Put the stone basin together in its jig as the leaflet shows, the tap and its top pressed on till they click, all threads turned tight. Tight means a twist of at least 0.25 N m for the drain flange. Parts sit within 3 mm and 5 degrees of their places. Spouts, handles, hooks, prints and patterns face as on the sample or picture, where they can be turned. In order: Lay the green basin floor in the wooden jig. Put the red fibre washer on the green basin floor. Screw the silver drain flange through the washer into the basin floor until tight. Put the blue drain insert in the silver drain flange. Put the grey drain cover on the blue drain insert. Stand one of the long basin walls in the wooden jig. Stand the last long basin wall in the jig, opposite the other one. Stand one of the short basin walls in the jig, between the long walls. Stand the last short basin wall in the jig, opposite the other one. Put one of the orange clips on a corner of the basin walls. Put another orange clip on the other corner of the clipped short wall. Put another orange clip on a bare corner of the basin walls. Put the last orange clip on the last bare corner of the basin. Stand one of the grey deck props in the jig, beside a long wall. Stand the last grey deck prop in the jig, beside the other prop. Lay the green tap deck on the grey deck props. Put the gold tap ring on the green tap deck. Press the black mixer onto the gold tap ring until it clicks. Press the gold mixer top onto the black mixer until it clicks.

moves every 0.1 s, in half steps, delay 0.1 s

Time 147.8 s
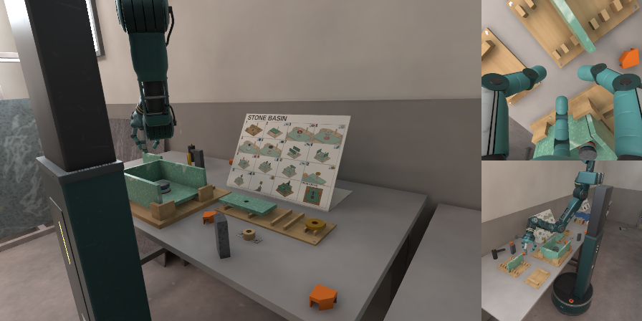C515 R396560547493599514594512467047t500469652i527516652m473516653e434525472

R483514588503480510500
R487516573504484508500
R490524546502490507500
R495528524
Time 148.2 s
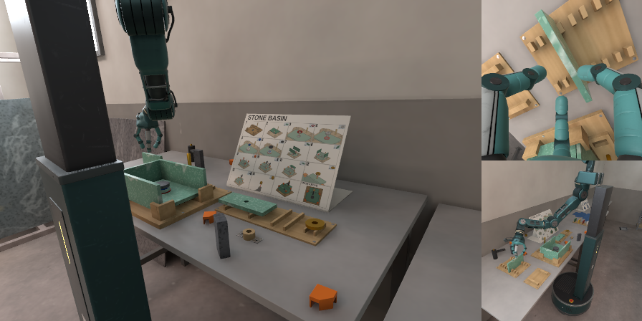C515 R393563562486598514596517478047t500469652i527516652m473516653e433514484

R498522506
hold
hold
hold
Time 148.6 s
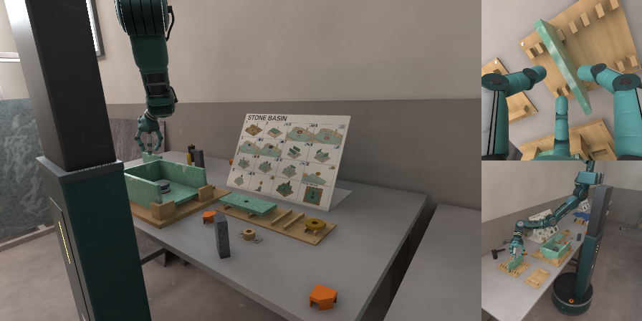C515 R393566563485598514596518479047t500469652i527516652m473516653e433511487

R499516502
R499534502
R497540500
R497536500503500500500
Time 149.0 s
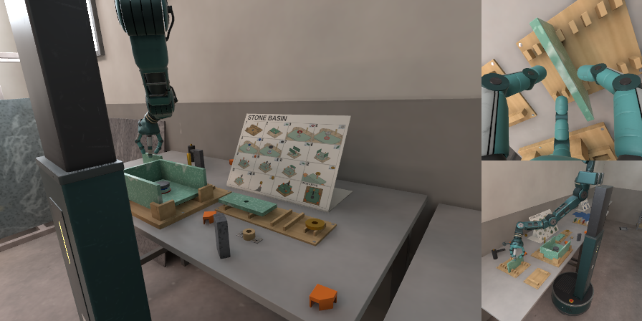C515 R392572564485598513596518479047t500469652i527516652m473516653e433510488

R499520502
hold
hold
R501500498
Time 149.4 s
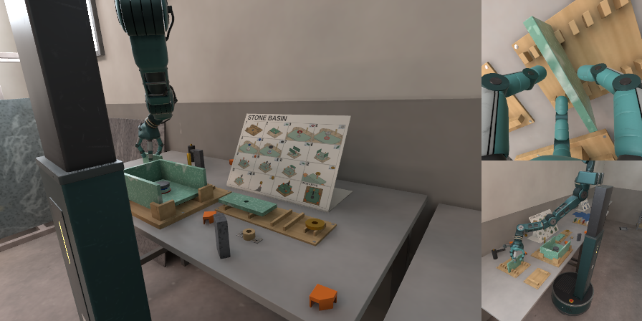C515 R392575564485598515596518479047t500469652i527516652m473516653e432510488

hold
hold
Rt500503500i498499500m503499500
Rt500508500i493496500m507496500
Rt500512500i490494500m511494500
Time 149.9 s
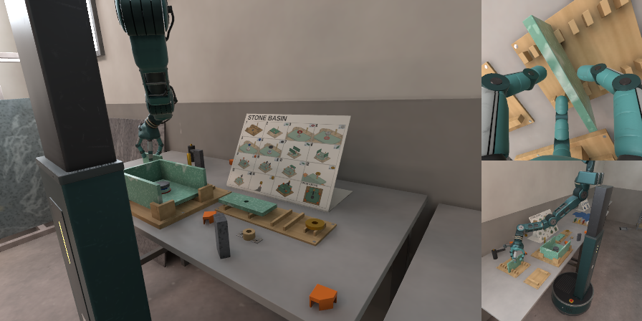C515 R392575564485598515596518479042t500472652i526515652m475515653e432510488

Rt500512500i490494500m511494500
Rt500512500i490494500m511494500
Rt500505500i494496500m505497500
Rt500504500i502501500m505497500
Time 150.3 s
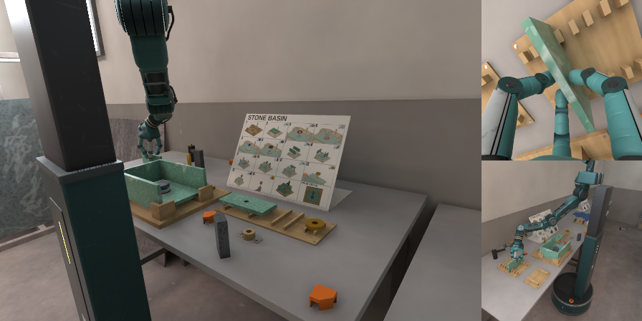C515 R392575564485598515596518479018t500485653i516509653m486508653e432510488

R500500500t500517491i478488486m521488486
Rt500531478i462478466m537479466
Rt500533473i456475457m538478458
Rt500525480i458476461m532482467
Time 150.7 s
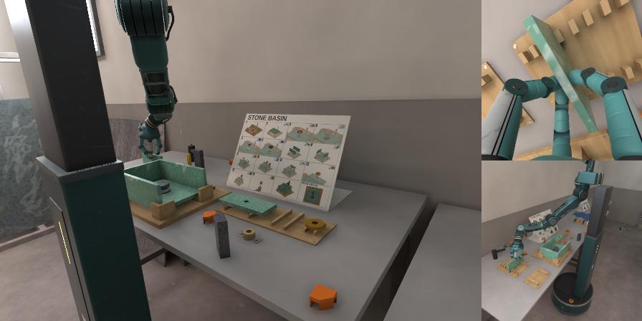C515 R392575564485598515596518479005t500494648i516510652m494503649e432510488

Rt500519487i462478469m527484475
Rt500516489i464479472m525486478
Rt500517488i463479471m526485477
hold
Ri463479471m525485477
Rt500517488i463479471
R500496500
R500494500
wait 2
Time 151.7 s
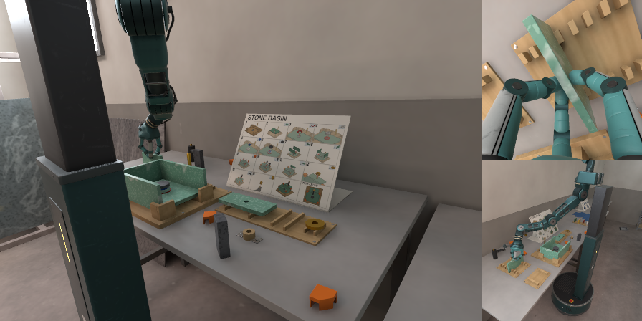C515 R392575564485598515596518479005t500494648i517510652m494503649e432510488

hold
R500478497
R501460498t500516489i463480470
R504438498
R512426494497504500500t500520486i463478470m527484475
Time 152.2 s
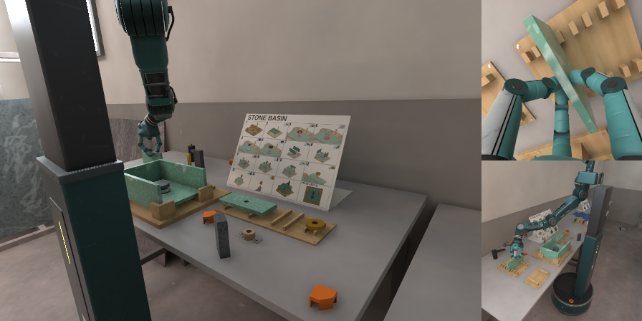C515 R392570564485598515596518479005t500494648i517510652m494503649e433511487

R538432484497516500500t500523482i459476463m530482469
R567448476496528499500t500526479i456475458m533481464
R583460468493534500500t500527477i455474455m535480461
R586462467494534501500
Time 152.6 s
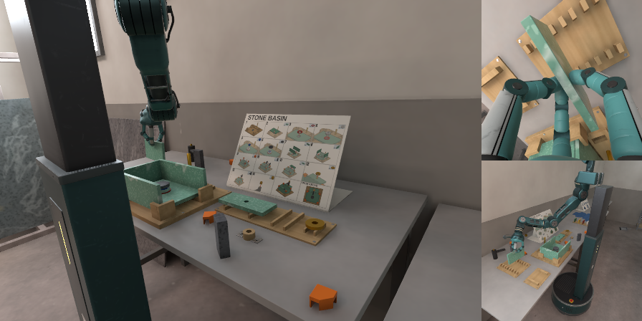C515 R400559561486598514593517469005t500495648i516510652m494503648e436516483

R586466467494534501500
R584468469494536501500t500527477i454474453m535480460
R584468469494536501500i454473452m536479459
R584468469496536499500t500528476m536479458
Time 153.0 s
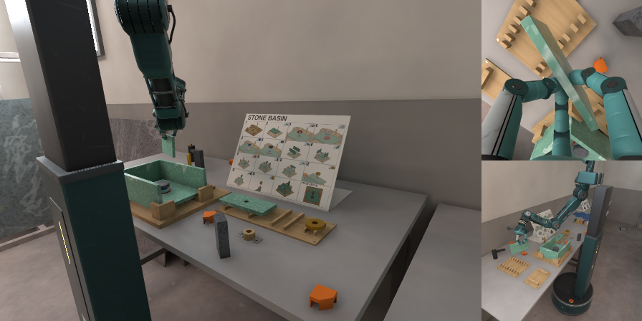C515 R420551553489599513580516443004t500495647i516509652m494503648e445525475

R584466469496536499500
R584466469496534499500
R580470471496532499500
R572472475497530498500
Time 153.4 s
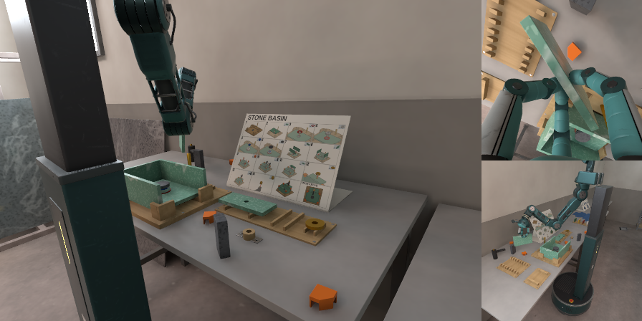C515 R435545548492599512566515426004t500495647i516509652m494503648e449527472

R556478480498524499500
R537484485498516499500
R518490493
hold
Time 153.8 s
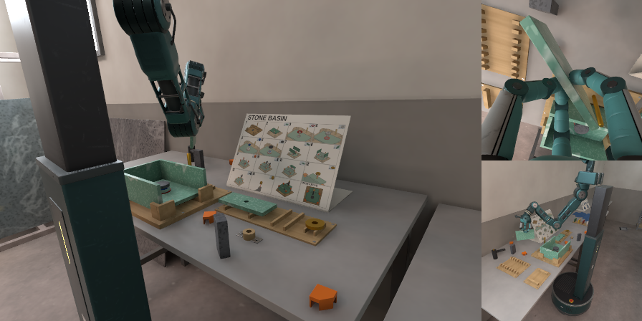C515 R448541543495599512551513415004t500495647i516509652m494503648e453528470

hold
hold
hold
hold
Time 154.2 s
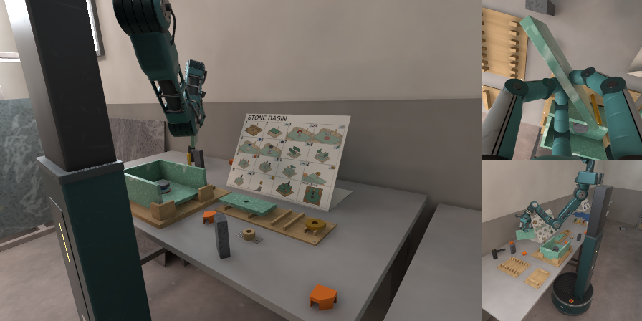C515 R448541543495599512551513415004t500495647i516509652m494503648e453527471

R501498498
R501500498
hold
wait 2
B498500502
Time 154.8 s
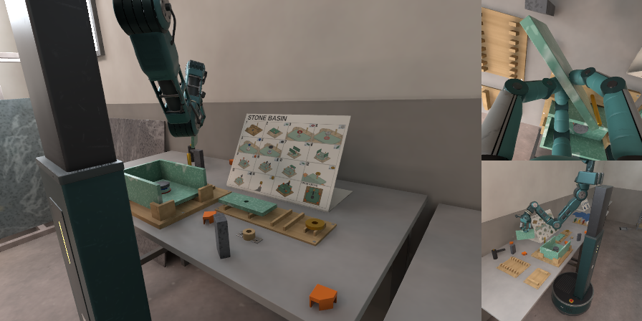C515 R448541543495599512551513415004t500495647i516509652m494503648e453528470

B491500510
B480500521
R492494497 B468499531
B458499540
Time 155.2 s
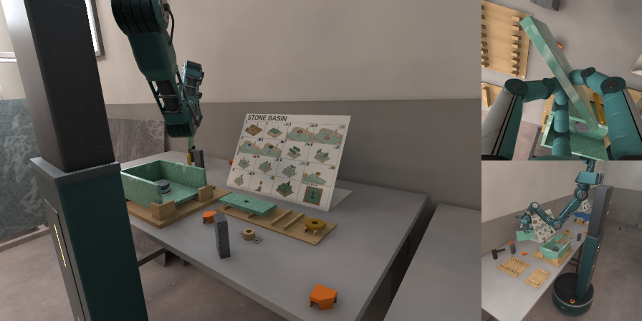C515 R440542541494599511555513417004t500495647i516509652m494503648e445528466

B450498549
B443497557
R499496496 B438497563
B434496567
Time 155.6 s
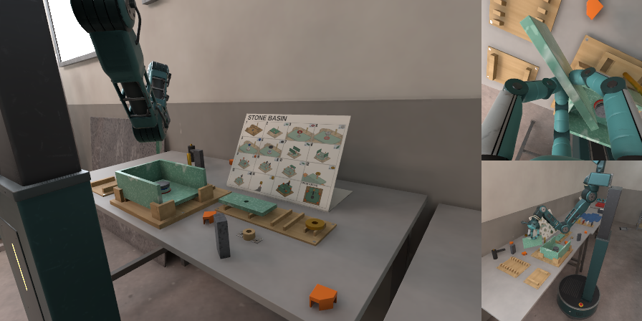C515 R403541524493599510567513426004t500495647i516509652m494503648e419528451

B431496571
B430495572
B431495570
B434496567
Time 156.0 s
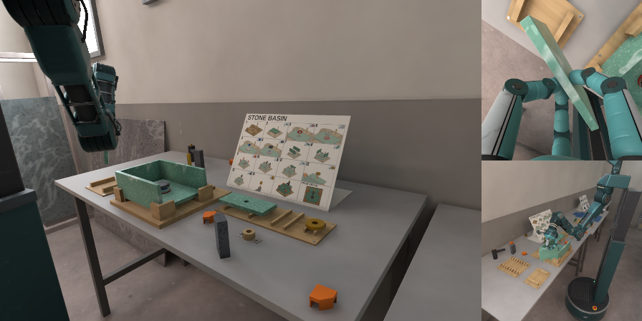C515 R360541494491599509580512442004t500495647i516509652m494503648e391528425

R504496500 B438496560
B444497555
B453497548
B462498538
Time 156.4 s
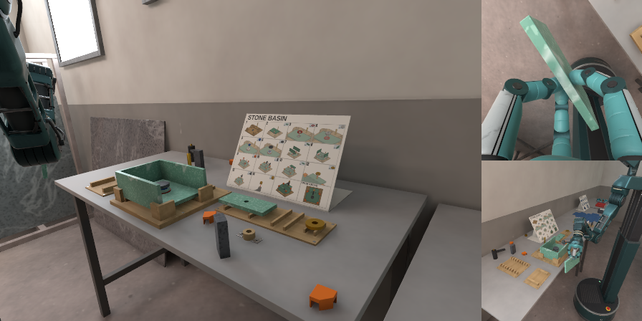C515 R330541460490599507589513457004t500495647i516509652m494503648e373528401

R504498505 B472499528
B482499516
R506498507 B492499508
hold
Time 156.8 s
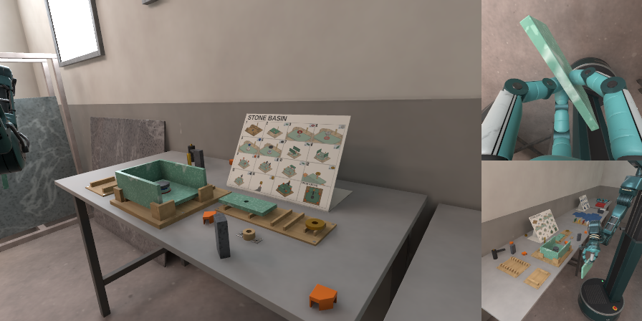C515 R319541445489599507592513463004t500495647i516509652m494503648e368528391

hold
hold
hold
R501496496
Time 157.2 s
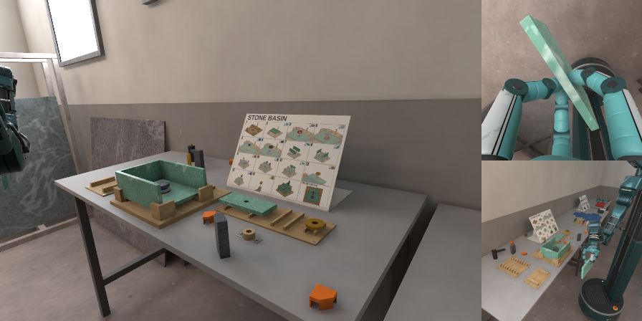C515 R320541446489599506592513463004t500495647i516509652m494503648e368528391

hold
hold
hold
R519496501500506500500 B500500500
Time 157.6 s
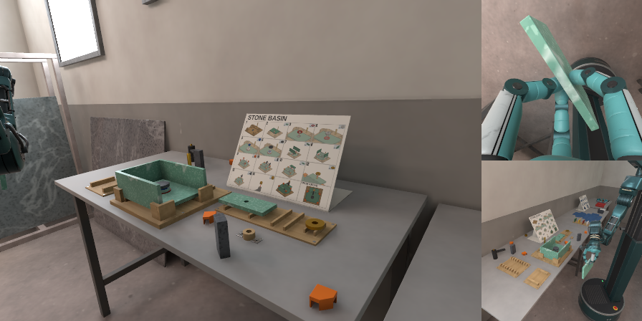C515 R319541446489599506592513464004t500495647i516509652m494503648e368528391

R542496501499514498500
R573496503501524496500
R599494507501532496500
R622494509501538496500
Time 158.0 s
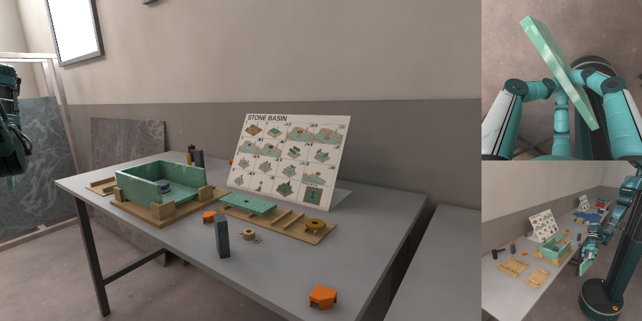C515 R330541446491599508587511453004t500495647i516509652m494503648e374530389

R635494509500542494500
R639496510500544494500
R639496508503546495500
R639494508503546495500
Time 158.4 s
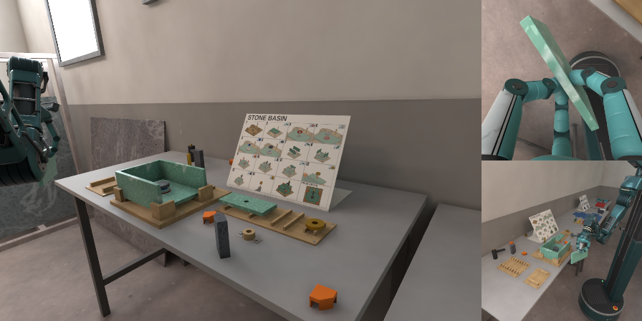C515 R354540448496599510572510431004t500495647i516509652m494503648e381533388

R639494510503546495500
R639494510505544495500
R639496510505544495500
R639494510505544495500
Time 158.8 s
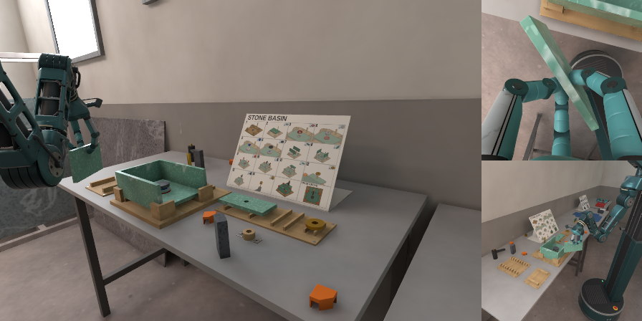C515 R384540451502599512546510412004t500495647i516509652m494503648e391535385

R641494510507546496500
R639494510507546496500
R637494511507544496500
R632494512509542495500
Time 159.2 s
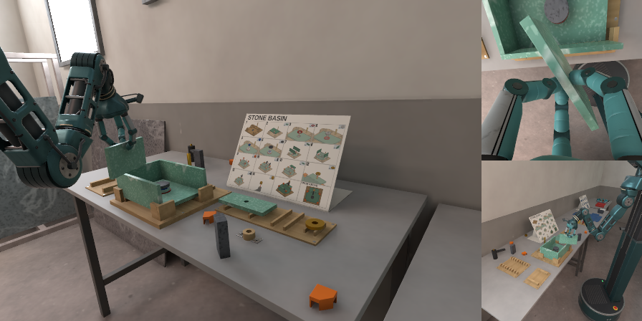C515 R417539453509598515512514402004t500495647i516509652m494503648e403534385

R623496510509540495500
R603496507508534498500
R585498506508526498500
R555512504505518497500
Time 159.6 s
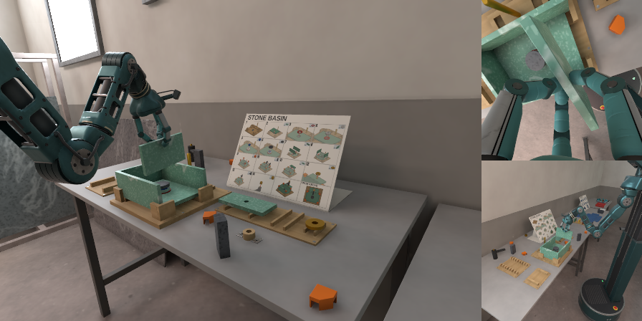C515 R441539455514597517486519403004t500495647i516509652m494503648e410532385

R530522502503510497500
R511516501
Ri454473451
hold
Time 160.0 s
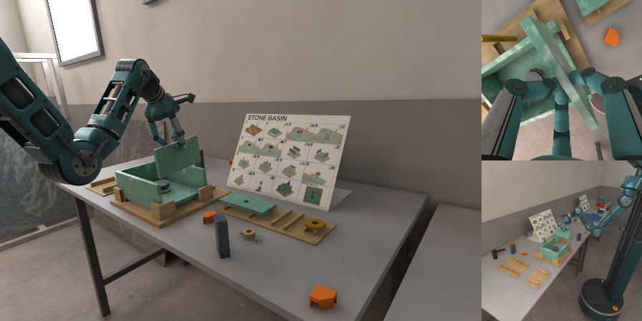C515 R447542455517597518480521404004t500495647i516509652m494503648e410533384

hold
hold
R498498499496502499500
R498498499493504498500
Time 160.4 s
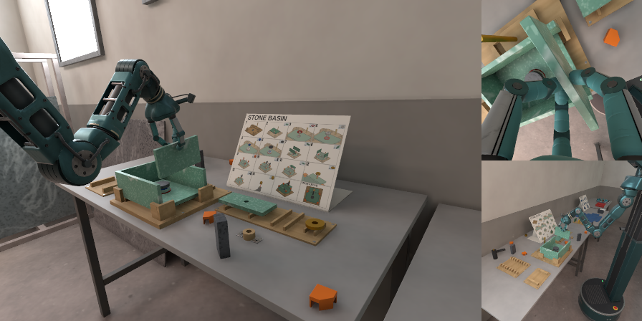C515 R447542455517597518480521404004t500495647i516509652m494503648e410533384

R496496499491504496500
R498498499491504498500
R498502499
R499506498498502499500
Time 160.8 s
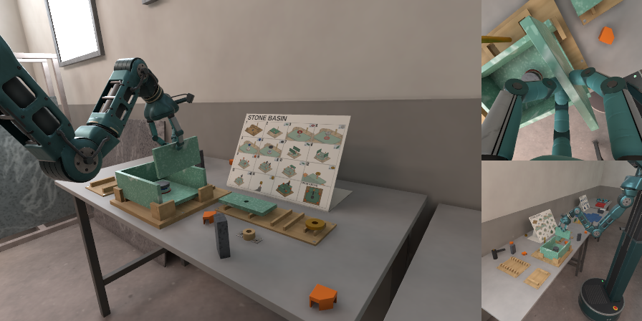C515 R447543455518598512477516404004t500495647i516509652m494503648e410532386

R499508498
R500510500
R500512500
R499512498
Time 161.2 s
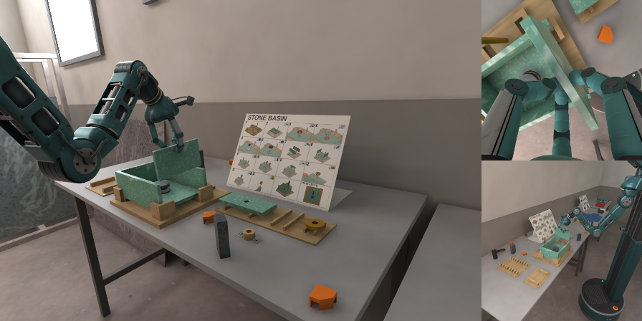C515 R447545455519598511477515404004t500495647i516509652m494503648e409533385

R497506497
R497502495
R497500497
R499504498499500502500
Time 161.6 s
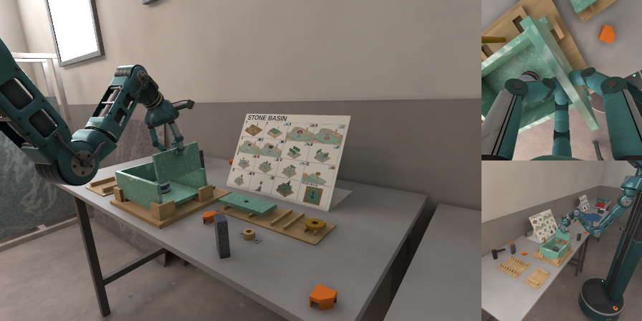C515 R446547455519598511477515404004t500495647i516509652m494503648e409534384

R501508502497500503500
R503510503495500503500
R503512503497500503500
R502514501499500502500
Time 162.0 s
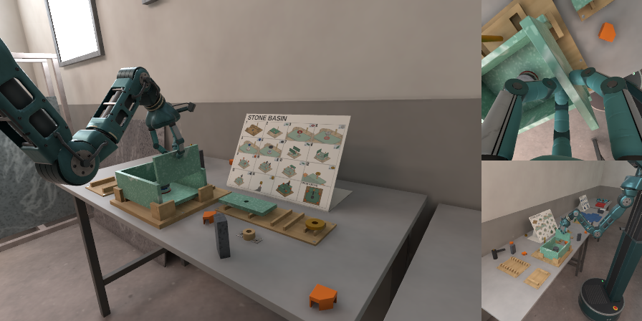C515 R447550455517598508476512404004t500495647i516509652m494503648e409533385

R500518500
R500522500
R499524498
R499524498
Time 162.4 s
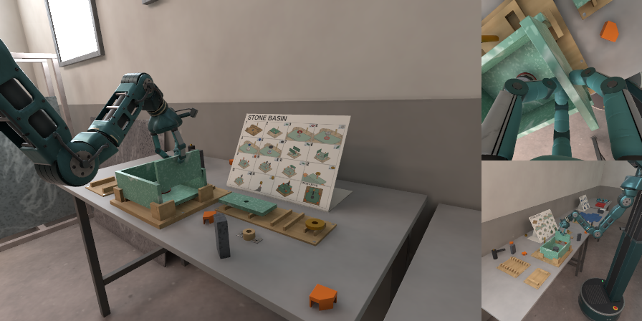C515 R447554455516598508476512404004t500495647i516509652m494503648e409534383

R499526498
R500526500
R500524500499500498500
R499522498497500497500
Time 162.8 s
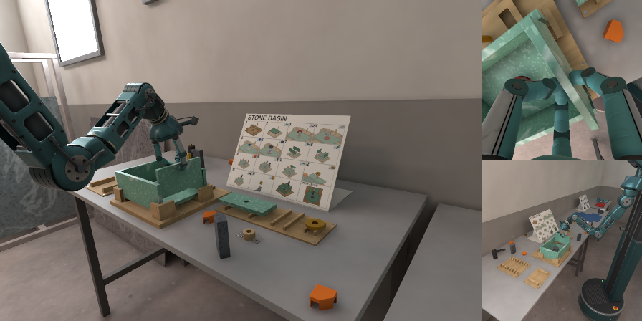C515 R447560455516598508476512404004t500495647i516509652m494503648e407535381

R499520498495500495500
R501516498494500491500
R501512498494500491500
R499512498494500493500
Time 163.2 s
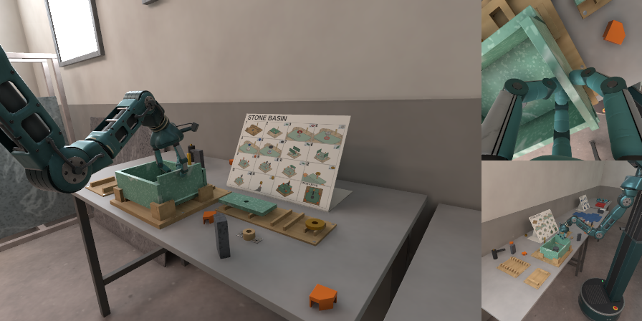C515 R447565455520598504477509403004t500495647i517510652m494503648e406536380

R499514498m536479457
R501514498500500500500t500528476i453473450
R503514495i453473449m537479456
R503512497502500501500t500528475
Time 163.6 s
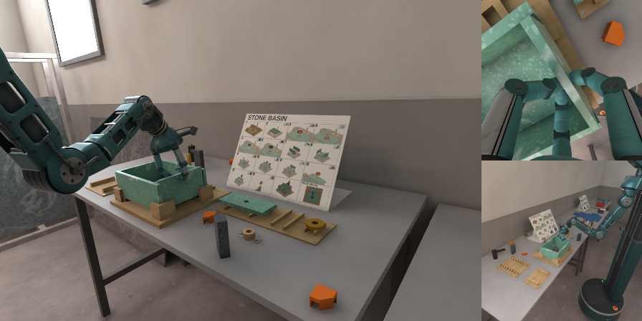C515 R447568455522598503477508403004t500495647i517510652m494503648e406536380

R501508498
R501502498
Rt500529475i452473448m537478455
Rt500529474i452472446m538478454
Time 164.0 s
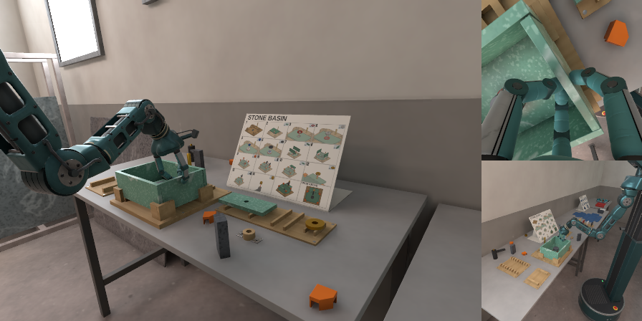C515 R448569455521598504477509403004t500496647i517510652m494503648e406536379

R499502498500500500500t500529475i452472447m537478455
R499500498t500519485i460477464m529483471
Rt500497499i483490489m506497494
Rt500480505i503502499m486508503
Rt500479505i506504500m482510504
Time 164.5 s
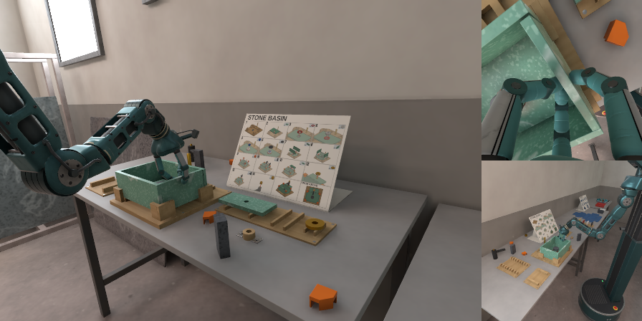C515 R448570455520598504476509403009t500490647i517510652m493504648e406536378

Rt500481505i507504500m480511505
R500498500t500492502i506503501m488507503
Rt500498501i502501501m497502501
Rm501499500
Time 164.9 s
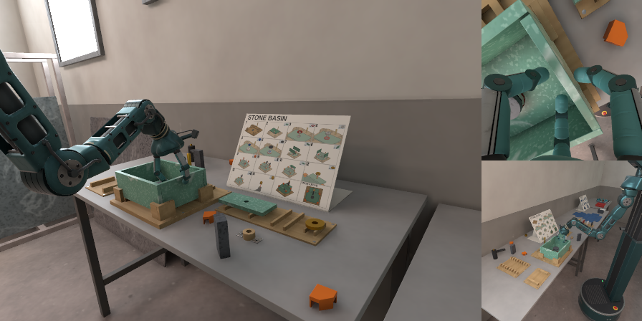C515 R448569454521598504477509403039t500473652i524514652m475514652e406536379

Rt500501500
hold
hold
R500480500t500495500i504502500m496502500
R501460498t500494500i505503500
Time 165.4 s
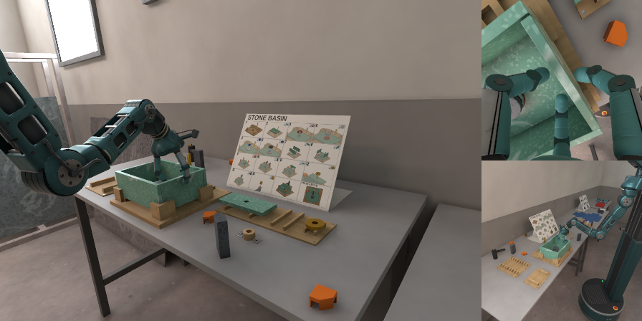C515 R448569454521598504477509403038t500473652i523513653m476514652e406536379

R515446486499500504500t500495500m496502500
R533452470497500511500
R557486451498502515500
R570528438496504518500
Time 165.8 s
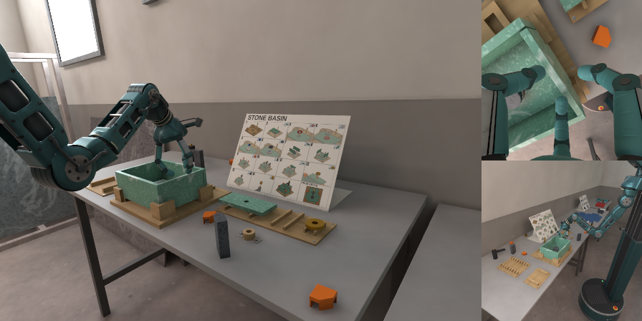C515 R454560449514599503476506403048t500468652i528516653m472516652e411535380

R568562436496506518500
R560578445498504515500
R548580454497504511500
R540572462498502509500
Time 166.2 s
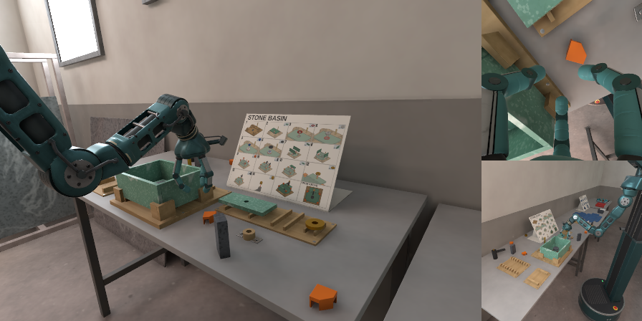C515 R467575437503600500472501404048t500468652i528516653m472516652e416535374

R525558477500502506500
R514546490
R503526497
hold
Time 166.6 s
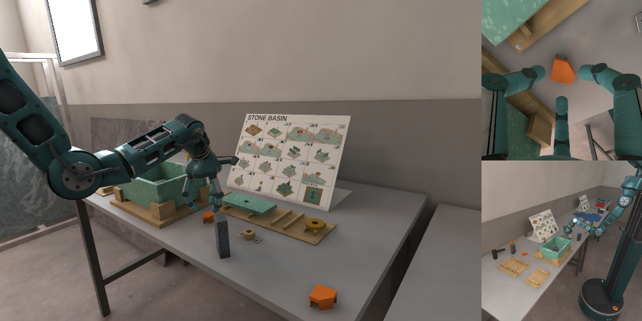C515 R470585433500600500471500404048t500468652i528516653m472516652e417536372

hold
hold
R502514501
R502528501
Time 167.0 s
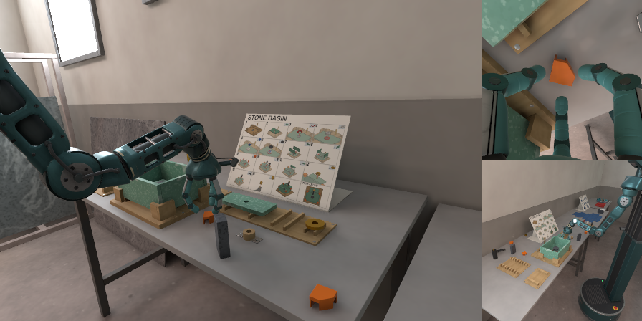C515 R470586434500600500471500404048t500468652i528516653m472516652e417536372

R502534501498498501500
R501530502
R501518502
hold
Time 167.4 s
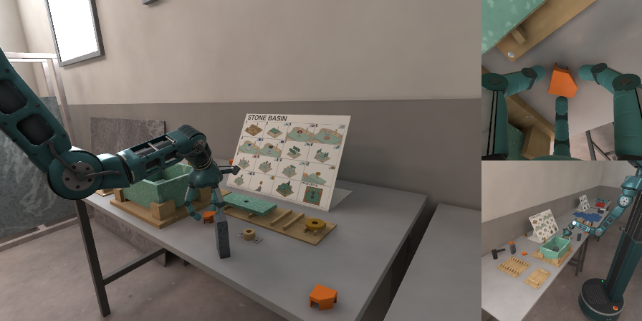C515 R470591434500600499472499404048t500468652i528516653m472516652e417536372

hold
hold
Rt500506500i494497500m505497500
Rt500511500i489494500m509495500
Rt500512500i489494500m510494500
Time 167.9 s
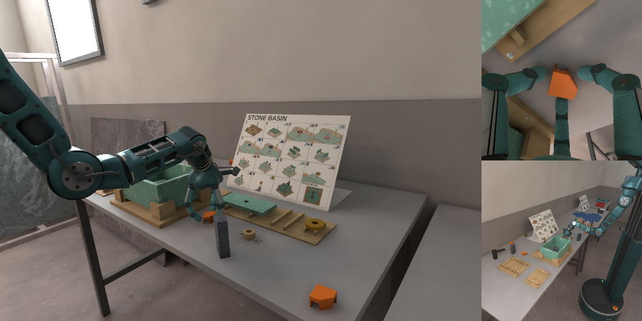C515 R470592434500600499472500404039t500473653i524514653m476514652e417536372

Rt500511500i490494499m510494500
Rt500508496i489493494m510494495
Rt500519489i475485483m524486484
Rt500528481i464479470m535480471
